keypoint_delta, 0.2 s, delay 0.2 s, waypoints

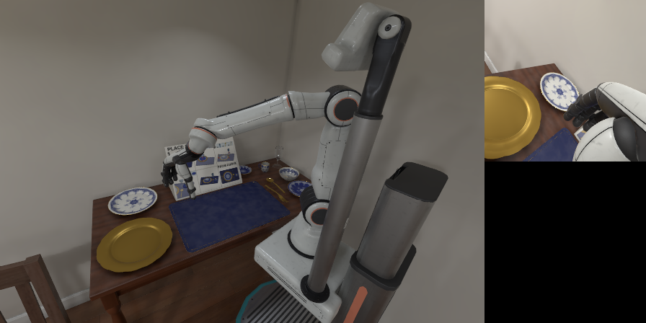R -226 508 735, 1 100 1, -82 1 57, 121, tips 21 -5 177, 30 137 178, 6 138 178, -18 138 173, -40 140 150. Base. Camera 770, 2 46 89, 100 -4 0

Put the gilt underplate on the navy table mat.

R444570467483501560508499438t500520500i500482500m500480500r500480500l501487505 B500500500
